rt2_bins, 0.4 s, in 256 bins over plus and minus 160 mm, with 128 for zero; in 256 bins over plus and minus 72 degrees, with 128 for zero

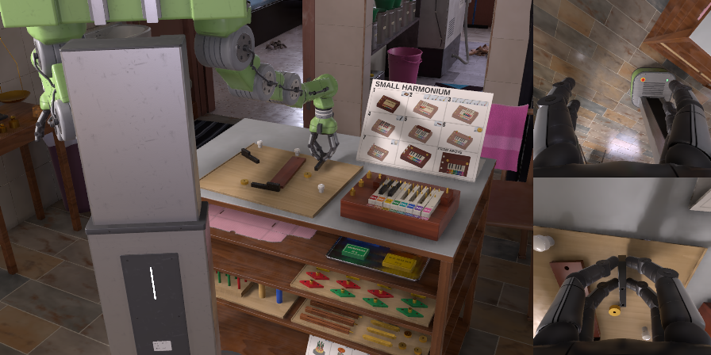R 568 -494 825, 0 0 -100, -41 -91 0, 7, tips 19 -11 146, 18 12 146, -18 11 146, -18 -11 146. L 399 349 1011, 0 0 -100, 0 -100 0, 126, tips 18 74 147, 18 -74 147, -18 -74 147, -18 74 147. Base. Camera -1350 -281 1715, 89 0 -45, -2 -100 -4

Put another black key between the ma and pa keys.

0 87 72 149 128 127 66 255 128 128 128 128 128 128 128 128 128 128 127 128 128 128 128 128 128 128 0 128 128 128 128 128 128 128 128 128 128 128 128 128 128 128
